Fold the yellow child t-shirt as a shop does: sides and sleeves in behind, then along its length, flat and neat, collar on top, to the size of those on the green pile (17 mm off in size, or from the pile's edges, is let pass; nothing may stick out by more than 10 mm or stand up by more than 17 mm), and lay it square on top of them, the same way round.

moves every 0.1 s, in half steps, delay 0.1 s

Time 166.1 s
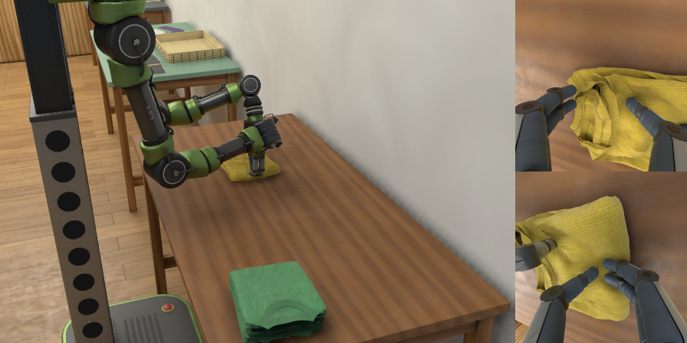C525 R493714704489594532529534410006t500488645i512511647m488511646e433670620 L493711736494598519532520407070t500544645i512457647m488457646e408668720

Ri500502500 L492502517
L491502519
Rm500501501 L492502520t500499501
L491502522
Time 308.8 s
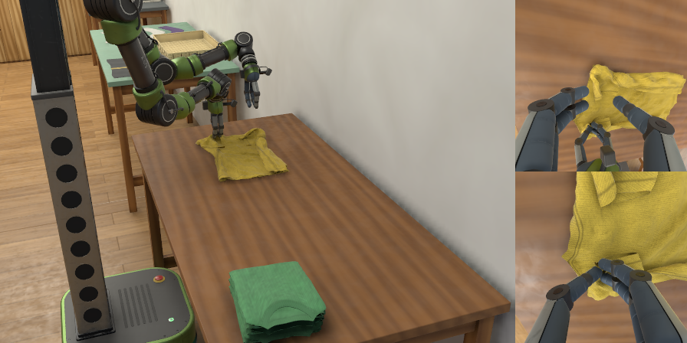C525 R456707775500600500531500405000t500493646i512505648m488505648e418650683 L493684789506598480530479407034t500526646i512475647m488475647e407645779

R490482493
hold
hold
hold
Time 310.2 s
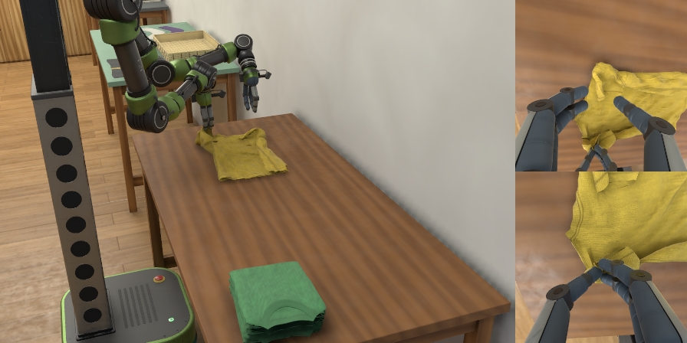C525 R447697771508600503531500405000t500493646i512505648m488505648e412653675 L491688788504599489531488406036t500527646i512474647m488474647e405647776

R448484476505500483500 L488520486516500504500
R445494473507500481500i500487494 L487522485516500504500
R444506472507500481500 L487522485514500502500
R445518471508500480500 L484524485511500502500
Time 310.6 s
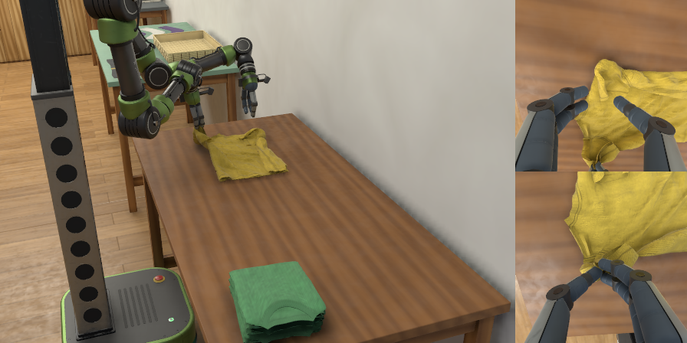C525 R440695768517598505531500405000t500493646i512505648m488505648e408655669 L490691786501600496531496405036t500527646i512474647m488474647e404648774

R445528471506500479500 L481524485
R447534472506500479500 L481524485
R450538475507500481500 L483524486501500501500
R454538476507500484500 L483526486
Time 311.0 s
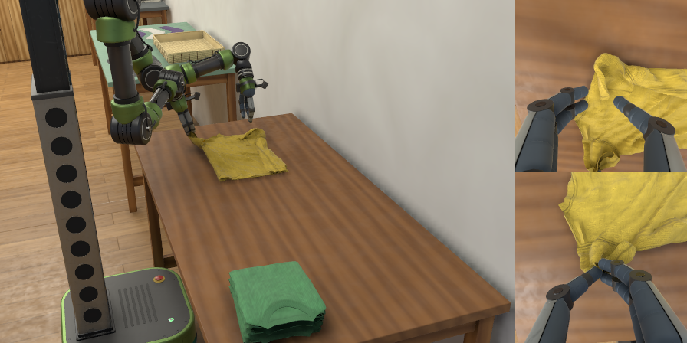C525 R430701763529595509531500405000t500493646i512505648m488505648e403656657 L486696784500600500531500405036t500527646i512474647m488474647e400649772

R458538480505498486500 L484524488
R463538481505498486500 L484522488
R467534483504500487500 L484520488
R470532485504500490500 L486518489
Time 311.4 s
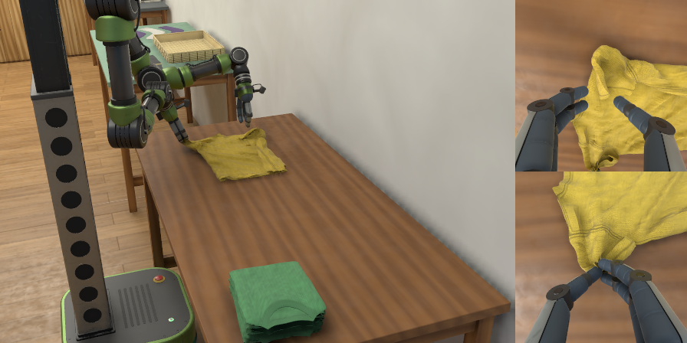C525 R425706760536592512531500405000t500493646i512505648m488505648e402656652 L484699782500600500531500405036t500527646i512474647m488474647e398650771

R474528487503500491500 L487516490
R477524489504500493500 L488512492
R486516492503500494500 L490508493
L494504495
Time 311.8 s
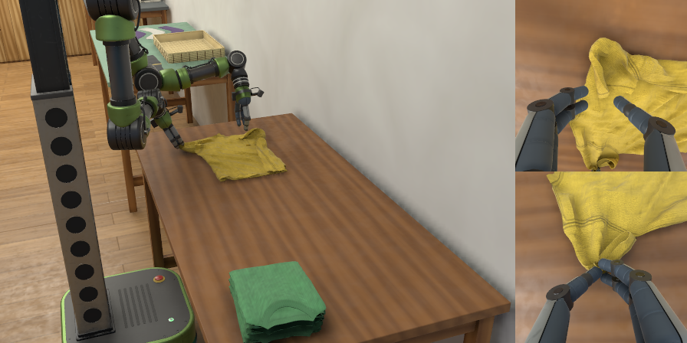C525 R421711759541590514531500405000t500493646i512505648m488505648e402656648 L483702781500600500531500405036t500527646i512474647m488474647e396651770

hold
hold
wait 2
L497506500t500498500i500502500m500501500
L497516500t500495499i500504499m500504499
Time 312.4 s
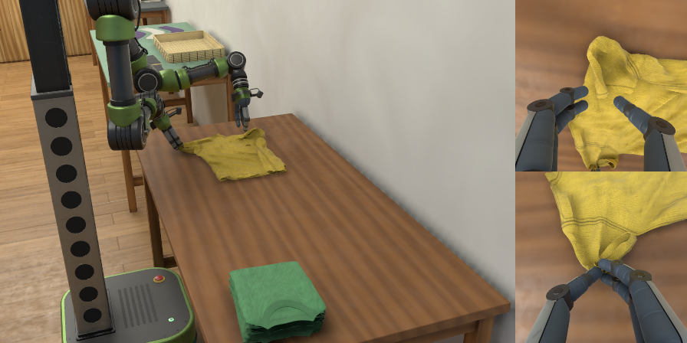C525 R421711758542590514531500405000t500493646i512505648m488505648e403656648 L482703781500600500531500405036t500527646i512474647m488474647e395651769

L496526499t500496500i500504500
L496532499t500496499i500503499m500504499
L494536497t500491497i500507498m500508498
L493538499t500497499i500502500m500501500
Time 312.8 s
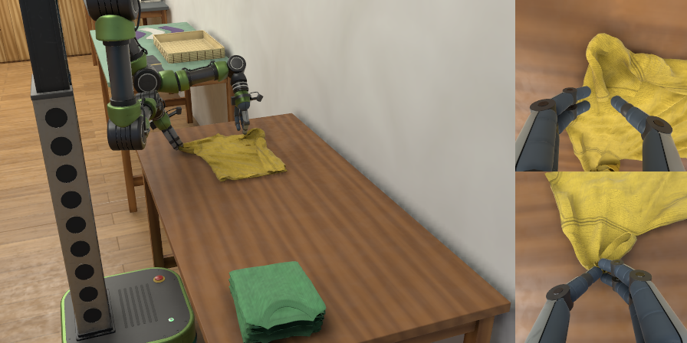C525 R421711758542590514531500405000t500493646i512505648m488505648e403656648 L482707781500600500531500405027t500522645i512478646m488478646e395651769

L493534499t500494498i500505499m500504499
L494528497t500505502i500498501m500497501
L496518499i500498501
hold
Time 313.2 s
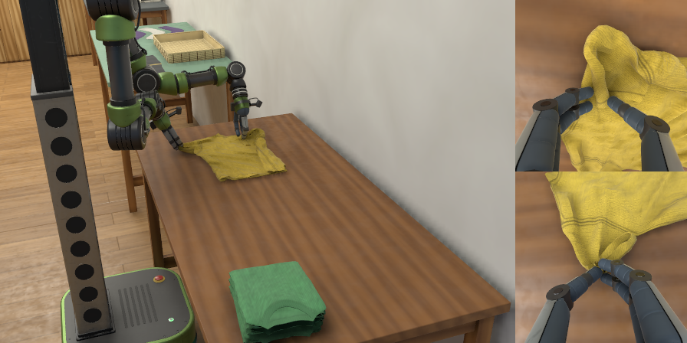C525 R421711758542590514531500405000t500493646i512505648m488505648e403656648 L481713781500600500531500405021t500519644i512481646m488480646e394652769

L499502499
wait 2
Lt500496500i500503500m500503500
Lt500495500i500505500m500504500
Lt500495500m500504500
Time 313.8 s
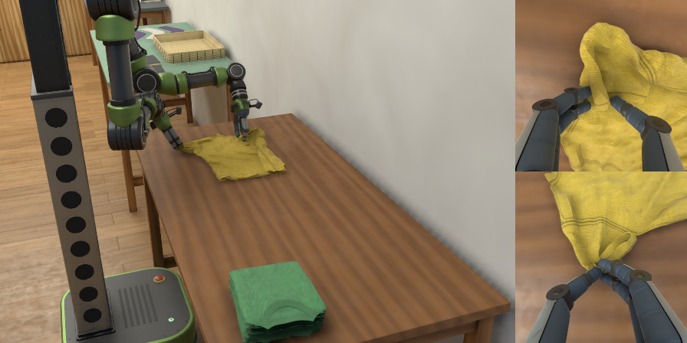C525 R421711758542590514531500405000t500493646i512505648m488505648e403656648 L481713781500600500531500405024t500521646i512480646m488479646e394652769

Lt500495500i500505500m500504500
Lt500495500i500505500m500504500
Lt500495500i500505500m500504500
Lt500495500i500505500m500504500
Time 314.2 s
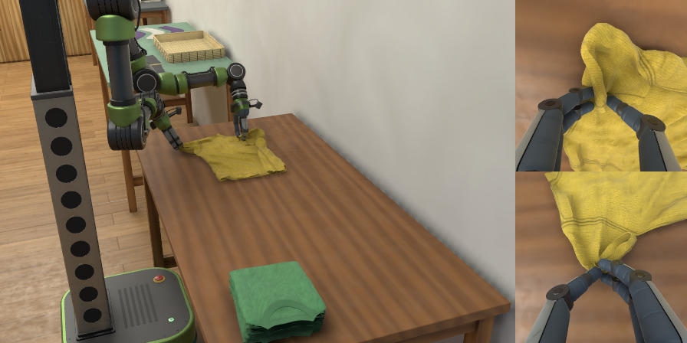C525 R421711758542590514531500405000t500493646i512505648m488505648e403656648 L481713781500600500531500405013t500515646i512485647m488484646e394652769

Lt500495500i500505500m500504500
Lt500495500i500505500m500504500
Lt500494500i500505500m500504500
Lt500494500i500506500m500505500
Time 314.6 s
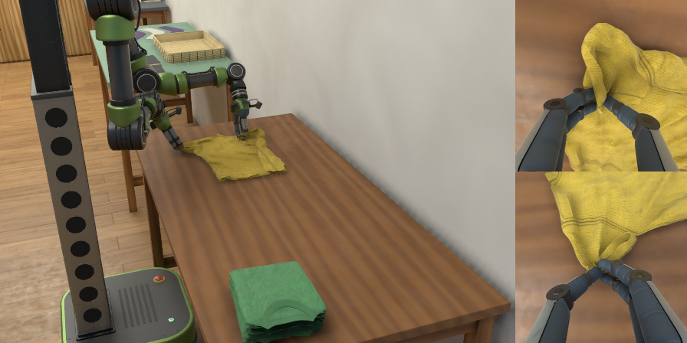C525 R421711758542590514531500405000t500493646i512505648m488505648e403656648 L481713781500600500531500405004t500510646i512490647m488488646e394652769

Lt500494499i500506499m500505500
Lt500493499i500506499m500505500
Lt500498499i500507499m500506500
Lt500498499i500507499m500507499
Li500503499m500508499
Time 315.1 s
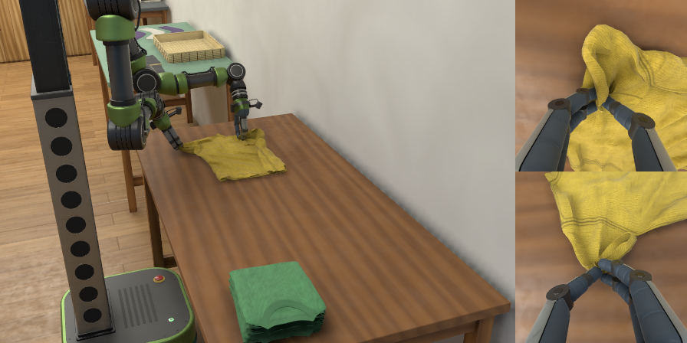C525 R421711758542590514531500405000t500493646i512505648m488505648e403656648 L481713781500600500531500405000t500507647i512493648m488491648e394652769

Lt500494498i500505498m500504498
Lt500489495i500508496m500507496
Lt500484493i500512495m500511495
Lt500483492i500514494m500513494
hold
Lt500484492
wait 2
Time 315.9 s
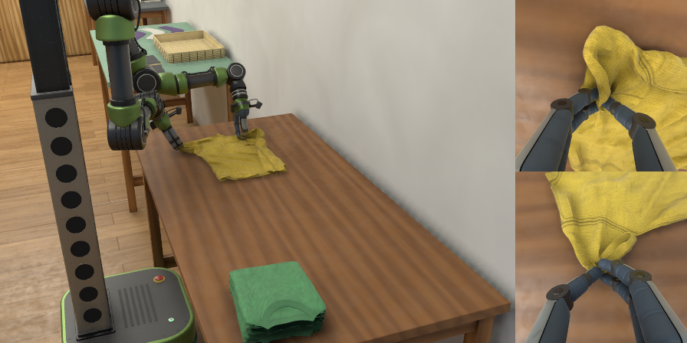C525 R421711758542590514531500405000t500493646i512505648m488505648e403656648 L481713781500600500531500405000t500507646i512495648m488493648e394652769

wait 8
L503490500
L507480504
L514470505
L517462508
L520458508
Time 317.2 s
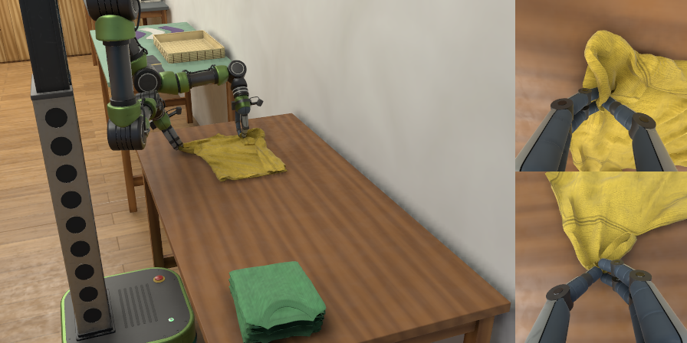C525 R421711758542590514531500405000t500493646i512505648m488505648e403656648 L483710781500600500531500405000t500507646i512495648m488493648e396651770

L519458509
L517462508
L516466507
hold
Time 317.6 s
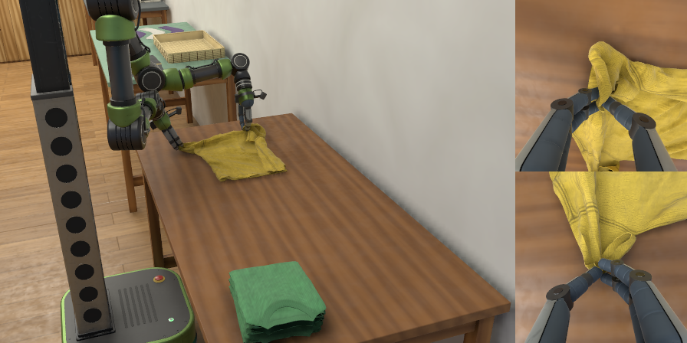C525 R421711758542590514531500405000t500493646i512505648m488505648e403656648 L486704783500600500531500405000t500507646i512495648m488493648e398650771

L504488501
hold
hold
hold
hold
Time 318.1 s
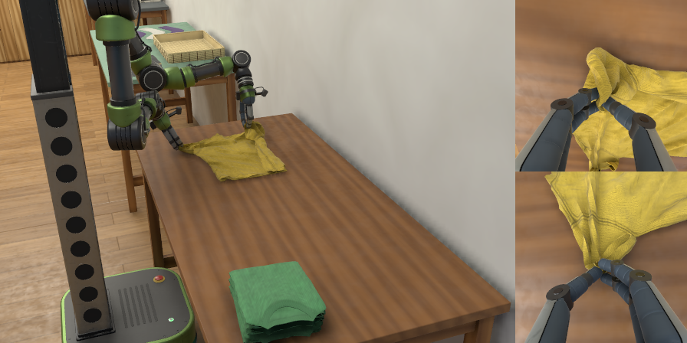C525 R421711758542590514531500405000t500493646i512505648m488505648e403656648 L487702783500600500531500405000t500507646i512495648m488493648e400650771

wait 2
L503488503500500497500
L507478507501500496500
L512466511501500493500
L516460512503500491500
L517454514504500490500
